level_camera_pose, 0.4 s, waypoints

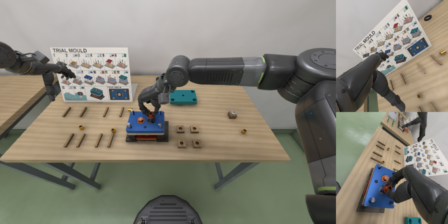R -73 383 343, -1 100 0, -97 0 26, 15, tips 15 29 124, 24 59 126, 6 59 125, -10 43 56, -22 41 51. L -439 323 428, 0 100 1, 1 1 -100, 96, tips 15 31 112, 21 -123 112, 4 -124 113, -13 -124 110, -29 -120 89. Base. Head 0 46. Camera 527, 0 74 67, 100 0 0
R482596336499600500403500526015t500500500i500500500m500500500r500500500l500500500 L390581357500600501501501400096t500500500i500500500m500500500r500500500l500500500 B500500500 E500500

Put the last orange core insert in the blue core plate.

R482599335498600499403499526000t501514496i499493498m500493497l501499500 Lm500499499l500500499
